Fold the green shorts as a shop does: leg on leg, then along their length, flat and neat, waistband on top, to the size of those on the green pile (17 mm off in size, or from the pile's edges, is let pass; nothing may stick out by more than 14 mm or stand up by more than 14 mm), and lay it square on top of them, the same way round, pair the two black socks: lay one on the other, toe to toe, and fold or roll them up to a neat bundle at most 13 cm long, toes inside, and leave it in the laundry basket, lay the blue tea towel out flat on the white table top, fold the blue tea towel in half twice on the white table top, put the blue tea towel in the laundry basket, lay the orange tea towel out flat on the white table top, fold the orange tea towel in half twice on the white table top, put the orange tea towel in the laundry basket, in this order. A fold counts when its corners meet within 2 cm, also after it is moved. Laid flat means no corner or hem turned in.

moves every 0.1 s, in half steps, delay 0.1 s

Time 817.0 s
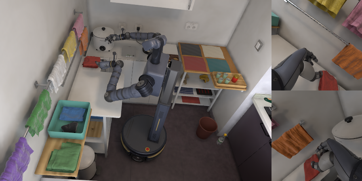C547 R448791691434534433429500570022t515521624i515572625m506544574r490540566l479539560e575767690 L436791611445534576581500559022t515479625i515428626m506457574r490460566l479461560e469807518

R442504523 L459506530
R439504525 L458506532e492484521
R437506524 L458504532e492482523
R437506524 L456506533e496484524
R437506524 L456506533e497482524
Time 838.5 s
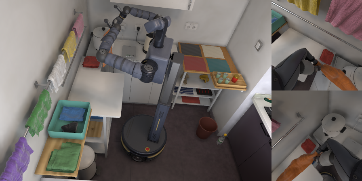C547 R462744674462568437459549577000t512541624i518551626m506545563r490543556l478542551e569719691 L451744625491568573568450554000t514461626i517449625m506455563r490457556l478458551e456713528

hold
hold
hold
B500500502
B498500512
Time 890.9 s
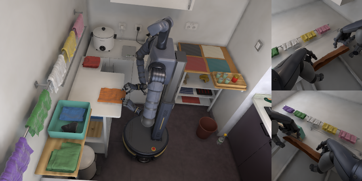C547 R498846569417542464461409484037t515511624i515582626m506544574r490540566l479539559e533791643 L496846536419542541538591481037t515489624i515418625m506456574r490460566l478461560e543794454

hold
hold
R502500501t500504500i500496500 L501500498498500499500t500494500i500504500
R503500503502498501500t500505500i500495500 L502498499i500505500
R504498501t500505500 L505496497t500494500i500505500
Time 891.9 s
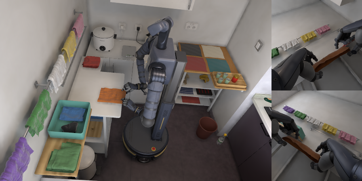C547 R498845569417542465461409483025t515519624i516574626m506544574r490540566l479539559e533790644 L497845536419542541537591481024t515480624i515426625m506456574r490460566l478461560e543793452

R506494500t500504500i500495500 L507494498t500496500i500504500
R506494502501500498500t499504500i499494500 L507494498499500498500t500496500i500504500
R506494502501500498500t499504500i499494500 L506494500t500496500i500504500
R504494501501500498500t500504500i500494500 L504494499499500498500t500496500i500504500
R504494501501500498500t500505500i500493500 L504494499t500496500i500504500
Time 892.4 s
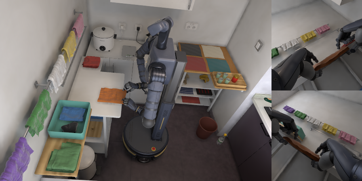C547 R500843569417544465460410482015t515524624i515566626m506544574r490540566l479539559e533789646 L499843536420544540539590480015t515475624i516432625m506456574r490460566l478461560e544792450

R502494501501500498500t500505500i501493500 L502494499t500496500i500504500
R502494501501500498500t500505500i501493500 L501494498499500498500t500496500i500505500
R500496500501500498500t500505500i501493500 Lt500496500i500505500
R499498502501500498500t500505500i501493499 L500498500499500498500t500496500i500505500
R499498502501500498500t500505500i501493498 L500498500t500496500i501505500
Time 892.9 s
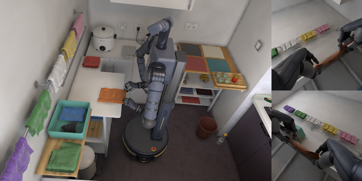C547 R501842569418546465458411482003t515532624i516556626m506544574r490540566l479539559e533789647 L500842535421546540541589479006t515469624i516439625m506456574r490460566l478461560e545791449

Rt500505500i501494498 Lt500495500i501505500
Rt500506500 Lt500495500i501505500
Rt500507499 Lt499495500i500505500
Rt500508499i500499500 Lt499495500i500505500
Rt501507498i501495499 Lt500495500i501506499
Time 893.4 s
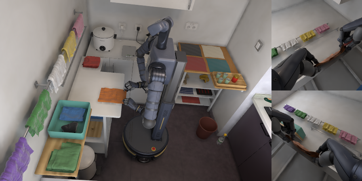C547 R501842570419546465457411482000t515536625i517552626m506544574r490540566l479539559e533788648 L500842535421547540542588478000t515462625i517446626m506456574r490460566l478461560e545791448

Rt502515495i503486495m500500498r500500497l500500498 Lt500493499i501507498
Rt503523491i504477490m500500497 Lt500494499i500504499
Rt503525490i504476489m500500497r500500497l500500497 Lt501488496i502512496m500500499r500500499l501499499
Rm500500497r500500497 Lt502480492i504520492m500500497r500500497l501500497
Ri504476489m500500497l501501498 Lt503475489i505525489l501500497
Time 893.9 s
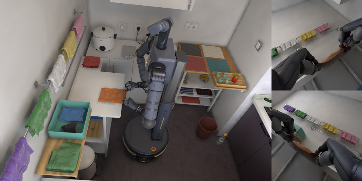C547 R501842570419546465457411482000t515538625i517552626m506544571r490540564l479540557e533788648 L500842535421547540542588478000t515461626i516446626m506456574r490460566l479461559e545791448

Rm500500497r500500497l501501498 Lm500500497r500500497l501500497
R500498500501500498500m500500497r500500497l500501498 L500498500501500498500m500500497r500500497l501500497e492498500
R496492501500500494500m500500497l500500498 L496492501500500494500m500500497
R489486501501500490500m500500497r500501497l500500498 L489486501499500489500m500500497r500500497l500500498
R481476501500500484500m500500497l500500498e481476524 L482478499500500484500m500500497l500500498
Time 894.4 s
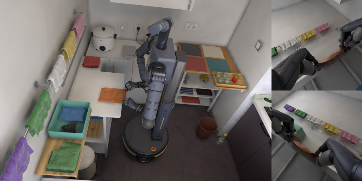C547 R501841570420548465455412482000t515538625i517552626m506544567r491540559l479541554e533787649 L499841535422548540543588478000t515461625i516447626m506456569r491460561l480461555e543790448

R477470500500500477500l500501498 L477472500500500477500m500500497r500500497
R475470501499500475500m500501498r499501499 L475470499499500475500m500500497l500499498
R475470501497500472500r499501499l500501499 L475470501499500473500m500500497r499499498
R475470501497500472500 L473470501499500473500m500499498
R475470501499500473500r500501499 L473472501499500473500l500499499
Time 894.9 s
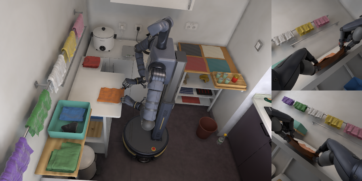C547 R495835570431564465438423482000t515538625i517552626m506545563r490542557l478542551e528779657 L494835535434564539560577478000t515461625i516447626m506456564r490460558l479460552e541784440

R473474501499500473500 L473474501499500473500m500499499r500499499
R472474503499500473500e479464523 L473474501499500473500
R474476503499500473500e478462521 L473474499499500473500r500499499l500499500
R477476502499500473500 L473476499499500473500r500498499
R477476502497500472500 L477476502499500473500
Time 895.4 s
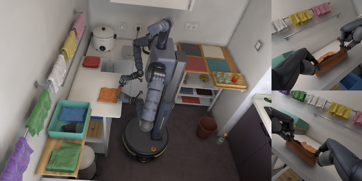C547 R489829570447577465422439482000t515538625i517552626m506545563r490543556l478542551e524770664 L488829535450577539576561478000t515461625i516447626m506455563r490458557l478459551e537779435

R477476500497500472500 L477476502497500472500
R477476502499500473500 L477476500498500470500
R477476502499500473500 L477476500500500471500
R477478502500500471500 L477478500499500473500
R479480500500500471500e469456506 L477482500497500472500e451474499
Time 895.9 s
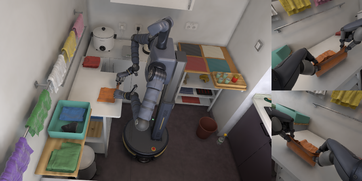C547 R484823570469588464410461483000t515538625i517552626m506545563r490543556l478542551e519760668 L482823536471588538589539477000t515461625i516447626m506455563r490457556l478458551e529773433

R479482500499500473500e466456503 L477484500498500470500
R477488502499500473500 L475488499500500471500
R475494501500500471500 L473494501500500471500
R473498501500500471500 L473498501497500472500
R472502503497500472500 L470502502497500472500
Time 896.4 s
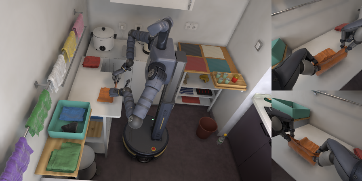C547 R478819571495593463402488483000t515538625i517552626m506545563r490543556l478542551e511749668 L476819536497593538597512477000t515460625i516447626m506455563r490457556l478458551e517766433

R470506504497500472500 L468506502500500471500
R468508504500500471500 L466508501500500471500
R468510502500500471500e456454478 L466512501500500471500
R466516501500500471500e456456473 L465516501497500472500
R466522501499500473500e455460467 L463520498497500472500
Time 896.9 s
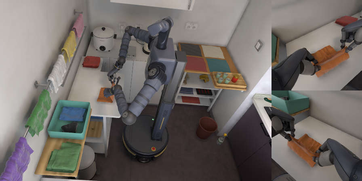C547 R472820571517591462402511483000t515538625i517552626m506545563r490543556l478542551e502739665 L469820536519591537597490477000t515460625i516447626m506455563r490457556l478458551e506761436

R466526503499500473500e455464461 L463524500500500471500
R464526504499500473500e458474457 L462528502499500473500
R462524502499500473500e464484459 L462526502499500475500
R464522503501500475500e474502466 L462522502499500475500
R464520503500500479500e483518472 L463518500498500477500
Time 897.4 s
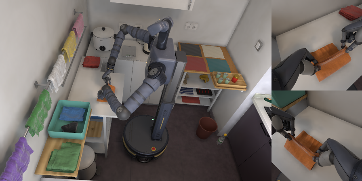C547 R462826571541583461409537483000t515538625i517552626m506545563r490543556l478542551e491731655 L459826536543583536590463477000t515460625i516447626m506455563r490457556l478458551e497759443

R468518502499500481500e489526478 L465516501499500481500
R475512501498500485500e491522481 L471512500499500487500
R483508502499500489500e494516486 L479508500500500492500
Re498510493 L489504501499498496500
R500500500501500498500 L498502499
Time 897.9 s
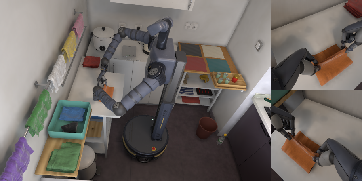C547 R455830572553575461415550482000t515538625i517552626m506545563r490543556l478542551e488736649 L451830536555575535583450477000t515460625i516447626m506455563r490457556l478458551e491760451

hold
hold
hold
hold
R506496500501500504500 L506496500499500502500
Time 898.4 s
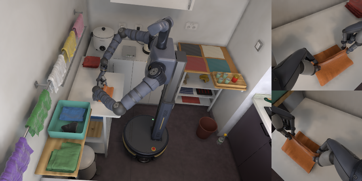C547 R455830572554574461416552482000t515538625i517552626m506545563r490543556l478542551e488737649 L451830536556575536583449478000t515460625i516447626m506455563r490457556l478458551e491760451

R513492499502502509500 L513490499500502506500
R521484500501502513500 L521484498501502513500
R525478499500500515500e514484525 L526478497502500517500
R527476499501500519500e521494531 L525474499501500519500
R525474501501500519500e524502532 L523472500501500519500
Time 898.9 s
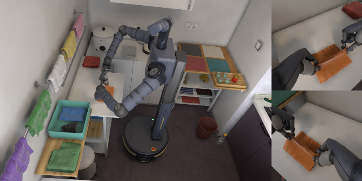C547 R459827571546580461411543483000t515538625i517552626m506545563r490543556l478542551e490733652 L455827536548580536587457477000t515460625i516447626m506455563r490457556l478458551e493758447

R518470501501500519500e524498532 L518470501501500519500
R515468500501500519500 L513468499501500519500
R513464499501500519500 L508464500501500519500e510486480
R509464498501500519500 L506464500502500517500
R504474499 L504474501501500511500
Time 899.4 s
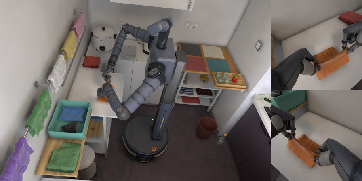C547 R462819571531587462405526484000t515538625i517552626m506545563r490543556l478542551e496733660 L458818536533587536594474477000t515460625i516447626m506455563r490457556l478458551e497756440

R498488499 L498488501
R485500500500498494500 L483500502500500494500
R475508501499498487500 L470508502499500487500
R470512502499500487500 L471512500499502487500
R475512501498502491500 L477512500499502489500
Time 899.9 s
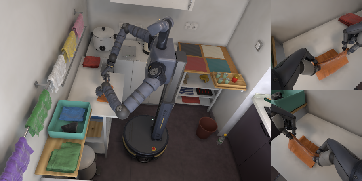C547 R459817572533586462406529483000t515538625i517552626m506545563r490543556l478542551e496731660 L455817536535586536593471477000t515460625i516447626m506455563r490457556l478458551e496755441

R487506501499500496500 L489506501
hold
L502500501
hold
hold
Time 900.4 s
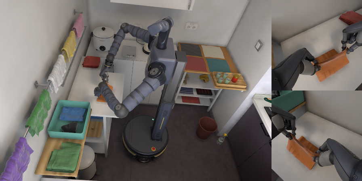C547 R457818572536585461407531483000t515538625i517552626m506545563r490543556l478542551e493730658 L453818537539585535592468476000t515460625i516447626m506455563r490457556l478458551e494754443

R496506501501500496500 L494504500501498498500
R491510502500500494500e487490486 L489508501500498494500
R485516500499500489500e481490478 L485514500501500490500
R479520500500500485500 L480520499500500485500
R477522500500500484500 L477524500500500484500
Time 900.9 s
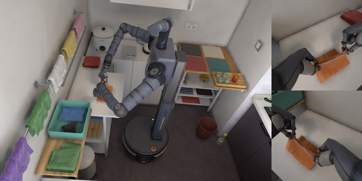C547 R455821572541583461409537483000t515538625i517552626m506545563r490543556l478542551e491728655 L450821537543583536590463477000t515460625i516447626m506455563r490457556l478458551e493755445

R479524500500500484500 L477524502500500484500
R481526501500500484500 L481526501500498484500
R483528502500500484500 L483528502498498483500
R483528502498500483500 L483530502498500483500e484506535
R483530502498502485500 L484530500498500485500
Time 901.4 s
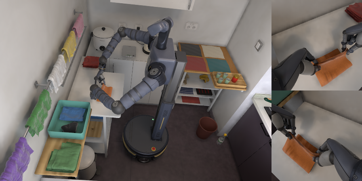C547 R450828572553575461416551483000t515538625i517552626m506545563r490543556l478542551e488735649 L445827537556575536583449478000t515460625i516447626m506455563r490457556l478458551e489758452

R485530500500502485500 L486530498498500485500
R492530500501500488500 L492530500499500487500
R494522500500500492500 L494522500500500492500
R498516501500500494500 L498516501500500494500
hold
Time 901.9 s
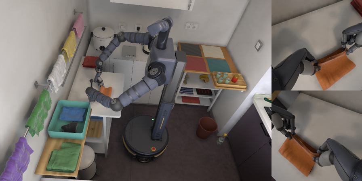C547 R447834572561569460422560484000t515538625i517552626m506545563r490543556l478542551e487743643 L443834537564568536577440478000t515460625i516447626m506455563r490457556l478458551e486761460

L500502500
R498500499500500500500
R500500500
hold
Rt503524491i504477490 Lt502477490
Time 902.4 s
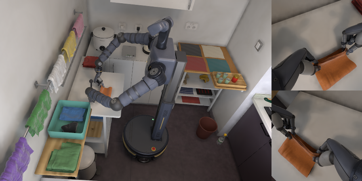C547 R448835572562568461423561483000t515538625i517552626m506545563r490543556l478542551e487745642 L443835537564568536576439478000t515460625i516447626m506455563r490457556l478458551e486761462

R501500498498500499500t502515494i502486494m500499503r500499502l500499501 L501500502t502486494i503515494m500501503r500501502l500501501
Rt501499498i499505499m500498507r500498506l501498505 L501502502t500502498i500498498m500501506r500502506l501502505
Rt501490499i499515500m500499507r500497507l501497506 L502502501500502500500t500512499i499488499m500501510r500501506l500501505
R500500500501500502500t501488500i499516500m500500505r500499507l501498506 L501502498499502502500t499514500i497486499m500501508r500501504l500501504
R501500502501500504500i499511500 L501500496499500504500i498488500m500500505r500500502
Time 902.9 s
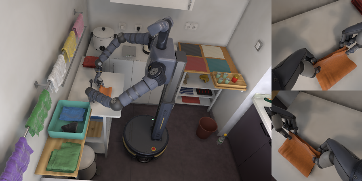C547 R448835572562567460423561483004t515534624i516561625m506543570r490540562l479539556e487745642 L443835537565568535576439477003t515466624i516441625m507456571r490458562l478460556e486762462

R502498507500500506500i500502500m500500502r500500502 L502498494500500506500t500504500i499496500r500500502l500500502
R503496511500500508500t500499500i500499500m500500502r500500501l500500501 L501496490500500506500r500500502
R502496515500500508500m500500502r500500501 L500496485500500508500t500499500r500500502l501500502
R500498521501500511500m500500502 L499496481501500511500
R500498523501500513500e507482521 L498498477500500515500r500501501
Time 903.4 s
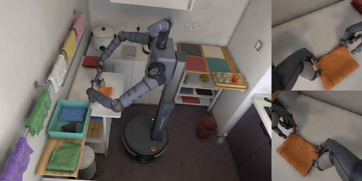C547 R448835574557572460419556483013t515527624i516567626m506543573r490540566l479539559e488743645 L443835534560572535580444477013t515473624i515433625m507456574r490459564l478460558e487761459

R499498527502500517500 L497498472502500517500r500501501l500501501
R496496528501500519500 L497498472501500519500
R500494531502500523500 L498496470500500523500
R504490532501500527500 L500490469501500527500
R509484529500500529500e524476540 L504482470502500530500
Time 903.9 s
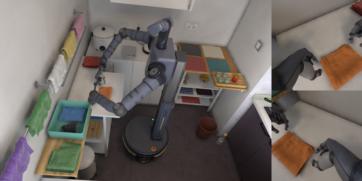C547 R447834582543581462410540484013t515527624i516567626m506543574r490540566l479539559e491738652 L441834527546582535589460477013t515473624i515433625m507456574r490460566l478461560e492760450

R514476525502500532500e539490548 L509476474502500532500e533482449
R520466518501498534500e558514560 L517466478503500536500e537482450
R521460514501498535500e576532564 L519458484503500536500
R514470510501500525500e555528542 L515470492502500523500
Re521512514
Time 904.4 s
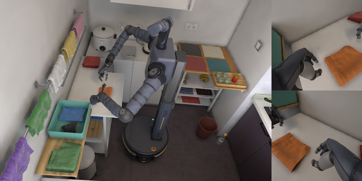C547 R450827587518591462402513483013t515527624i516567626m506543574r490540566l479539559e503739666 L444827521520591536597489477013t515473624i515433625m507456574r490460566l478461560e502756436

R496500499499500502500
hold
hold
R502498499504496501500t500496500i500503500 L506496500499500502500t500505500i500496500
R504496495505490504500t500488500i500512500 L511494499500500506500t500511500i500489500
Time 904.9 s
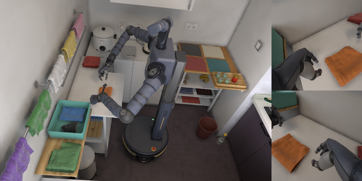C547 R450826587516591462402510483013t515527624i516567626m506543574r490540566l479539559e506740668 L443826521518591537597490477013t515473624i515433625m507456574r490460566l478461560e503756435

R503494488509482507500t500480500i500520500 L514496495500500508500
R500494485511478507500t500476500i499524500 L517496492501500511500
R501496482512476508500t500479500i500520499 L521496491501500511500
R501496482512474508500 L525496492501500511500
R503496480512474508500t500495500e469474477 L525496492501500513500
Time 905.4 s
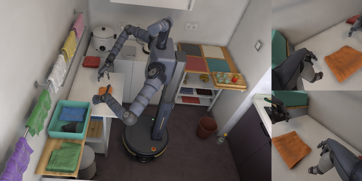C547 R450825584516595474406507466057t515498625i515596625m506543574r490540566l479539559e502737665 L448825520510592537597498477029t515483624i515422625m507456574r490460566l478461560e508757432

R501494482512474508500i500501500e468470474 L527496493501500513500
R500496479512474508500e470478473 L527498491501500513500
R500498479514474508500e474484474 L527498491501500513500
R501498480514474508500 L527498491501500513500
R502498478512474508500 L531498492501500513500
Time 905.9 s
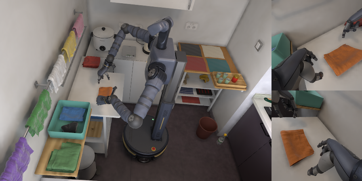C547 R450824580514598489417506445060t515495625i515598625m506543574r490540566l479539559e495731659 L455824517499593537597510477029t515483624i515422625m507456574r490460566l478461560e517758427

R500498477512474508500 L532500490501500513500
R500500477512474508500 L532500490501500513500
R500500477512474508500 L532500490501500513500
R501500475512474508500e479486471 L532500490501500513500
R501498475507474506500e484494477 L534502491498500514500e532500490
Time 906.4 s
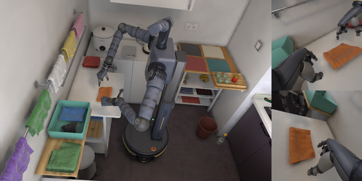C547 R450824575508600502430507429060t515495625i515598625m506543574r490540566l479539559e488727651 L462824515490592538595520477029t515483624i515422625m507456574r490460566l478461560e527760424

R501500475501472502500e489498480 L536502491494502515500e532498490
R499500475498470501500e487498478 L540504490491504516500
R499506475498470501500e485496473 L544510491491504516500
R497504472495470503500e485494473 L544510489491504516500
R496506470495470503500e489508478 L547512488491506516500
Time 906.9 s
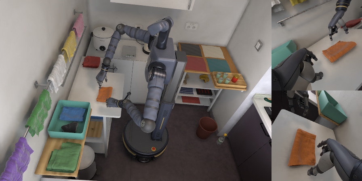C547 R450825567504600505453506412060t515495625i515598625m506543574r490540566l479539559e484725644 L473825512476592532590533473029t515483624i515422625m507456574r490460566l478461560e537760422

R494504469495470503500e498530491 L545512486491506516500
R496508470496470501500 L546516490491504516500
R499510475496470501500 L546518490491504518500
R499510475495470503500 L544516491491504518500
R499512475495470503500 L541518488491504516500
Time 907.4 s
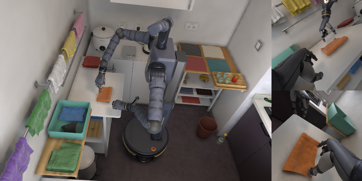C547 R449827559501600502479502402060t515495625i515598625m506543574r490540566l479539559e483734641 L485829509463589526583544465029t515483624i515422625m507456574r490460566l478461560e547760420

R498514477495470503500 L536520489493504517500
R497518481498480501500 L532522490499504520500
R500524485 L527520491505502520500
R501524490499498502500 L521518493507500519500
R500522494 L516514496506500514500
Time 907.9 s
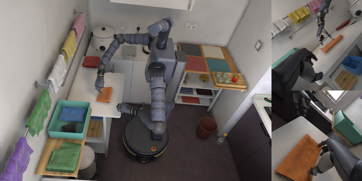C547 R448832554500600499496499400060t515495625i515598625m506543574r490540566l479539559e484745637 L493834506449582526573557463029t515483624i515422625m507456574r490460566l478461560e554762421

R499512498 L509506498504500507500
hold
hold
hold
R500502500
R500508500 L500500500
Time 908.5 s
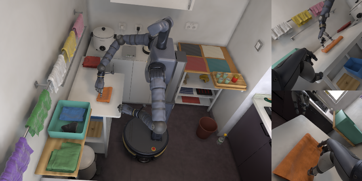C547 R448834553499600499496499400060t515495625i515598625m506543574r490540566l479539559e484747636 L494835506445579528571561465029t515483624i515422625m507456574r490460566l478461560e556764422

R500514500501498498500
R500516500
R501518498e497504489
R501518498e498506491
R498514499 L500500500
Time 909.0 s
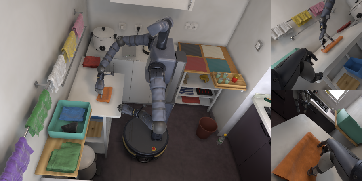C547 R448838553500600499497499400060t515495625i515598625m506543574r490540566l479539559e485750634 L494835506445579528571561465029t515483624i515422625m507456574r490460566l478461560e556764422

R502512501
hold
hold
hold
R501502502500504500500
R501502502500510500500
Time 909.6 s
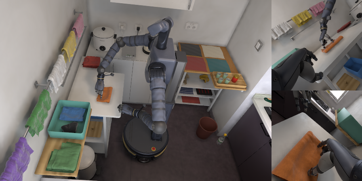C547 R448839553500600499497499400061t514495624i515598625m506543574r490540566l479539559e485751633 L494835506445579528571561465029t515483624i515422625m507456574r490460566l478461560e556764422

R503502503500518500500
R507502504500522500500
R509502505500526500500t502500500
R507502504500528500500
R507502504500526500500
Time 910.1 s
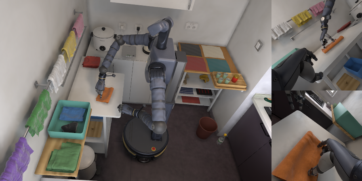C547 R449839554500600500481500402061t514495624i515598625m506543574r490540566l479539559e483746634 L494835506445579528571561465029t515483624i515422625m507456574r490460566l478461560e556764422

R507502504500522500500t502501500e485464486
R510502503498520499500i499500501e499494502
R512502501499522498500t502501500e519532528
R512502501498526499500e534558543
R509502505500530500500t502500500i500499500e540566542
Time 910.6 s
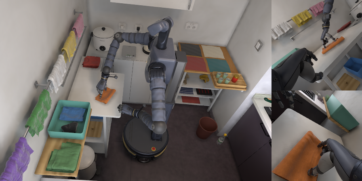C547 R452839554500600500461500408060t515496624i514599626m506543574r490540566l479539559e482741634 L494835506445579528571561465029t515483624i515422625m507456574r490460566l478461560e556764422

R509502505500530500500t501504500i501500500
R510502503500528500500t500508501i500496501m500500498r500500498l500501499
R510502503500528500500t500511501i501494501m500500497r500500497l501500497
R512502503502528501500t500507501i500496501m500500497r500500497l501500497
R514504502502528501500t501502501i500501500m500500497r500500497l501500497
